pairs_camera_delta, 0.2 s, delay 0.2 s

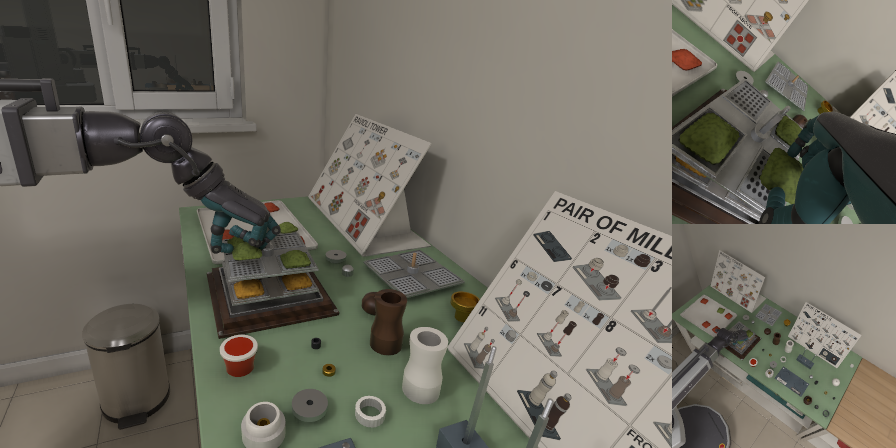R -157 50 707, -7 93 36, 95 -4 30, 18, tips 17 21 106, 17 75 105, 7 32 70, -8 28 65, -17 31 57. Base. Camera 452, 4 -92 -40

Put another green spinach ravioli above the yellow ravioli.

position x=+0 y=+9 z=+4 grip=-15 thumb thumb_x=+0 thumb_y=+10 thumb_z=-3 index index_x=+1 index_y=-10 index_z=-4 middle middle_x=+0 middle_y=+0 middle_z=+0 ring ring_x=+0 ring_y=+0 ring_z=-2 little little_x=+0 little_y=+0 little_z=+1 | base forward=+0 left=+0 turn_left=+0.0
